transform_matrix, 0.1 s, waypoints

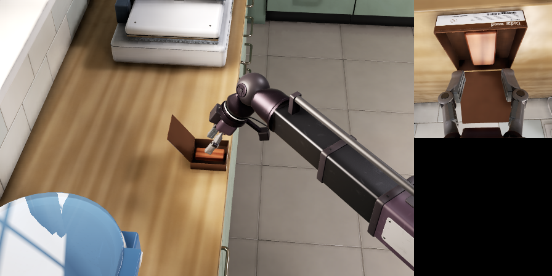R 600 577 54, 0 49 -87, -100 0 0, 42. Camera -392 467 1057, 71 8 -70, 10 -99 -2
matrix: -0.004 -1.000 -0.003 0.600 -0.873 0.002 0.487 0.577 -0.487 0.005 -0.873 0.054; gripper: 0.042

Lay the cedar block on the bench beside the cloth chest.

matrix: -0.006 -1.000 -0.007 0.600 -0.876 0.002 0.483 0.577 -0.483 0.009 -0.876 0.029
